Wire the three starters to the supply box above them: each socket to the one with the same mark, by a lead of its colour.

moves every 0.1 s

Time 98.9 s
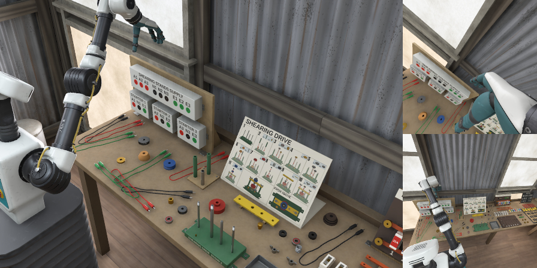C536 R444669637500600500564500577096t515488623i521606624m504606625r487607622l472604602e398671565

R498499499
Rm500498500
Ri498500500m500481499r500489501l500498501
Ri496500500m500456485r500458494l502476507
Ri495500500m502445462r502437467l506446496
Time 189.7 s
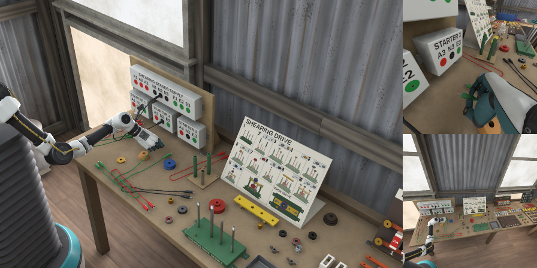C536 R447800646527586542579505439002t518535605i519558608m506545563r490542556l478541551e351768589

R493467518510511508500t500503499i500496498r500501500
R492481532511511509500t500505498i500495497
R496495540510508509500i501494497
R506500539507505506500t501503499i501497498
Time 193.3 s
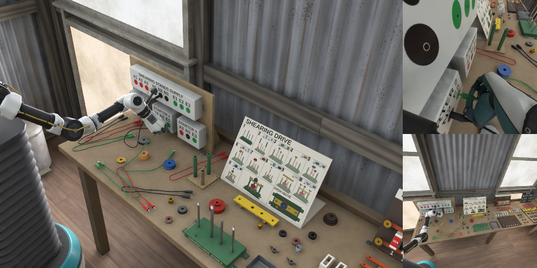C536 R454794669523582552567526430001t518535606i518558607m506545563r490543556l478542551e357758618

R501498502t502513493i502488493
R501497503t502517491i503484491
R501497504t503519489i504482489r500500499
R501498505t504520487i505480487l501500499
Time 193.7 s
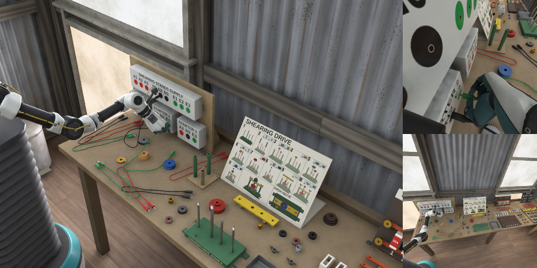C536 R454794670523582552567526430000t517536606i518558608m506545563r490543557l478542552e358757619

R502498506t505521486i505479485m500500499
R502498506t504521486
R502497507500500500500
R502497508
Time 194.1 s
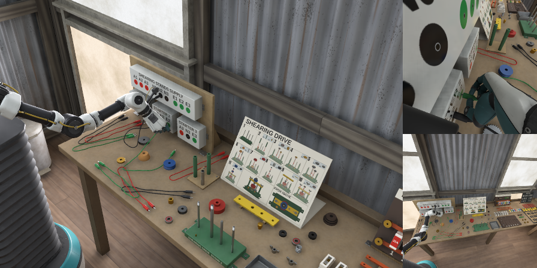C536 R455794671523583552566526430000t517537605i518558608m506545563r490543556l478541551e358755621

R503497509
R503497509
hold
hold
hold
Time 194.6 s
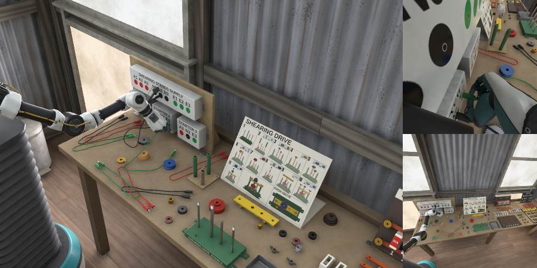C536 R455794672523583552566526430000t516537605i518559608m506545563r490543556l478541551e358754623

R501496506
R501496507
R502496508
hold
